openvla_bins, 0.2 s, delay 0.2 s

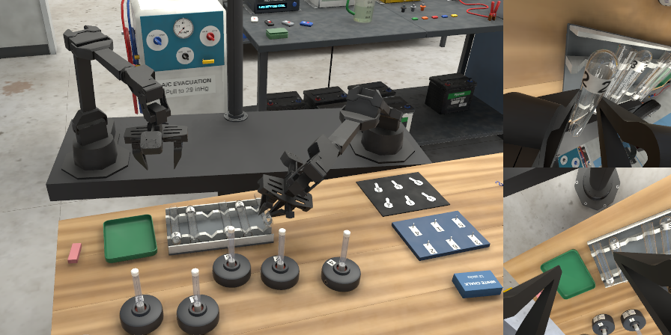R -230 -5 1281, 0 83 56, 100 -4 5, 66. L 34 114 1302, -55 53 65, -83 -36 -42, 22. Camera 1713, 1 -84 -55

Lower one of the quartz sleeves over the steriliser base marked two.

128 128 128 128 128 128 255 134 123 99 86 126 111 65
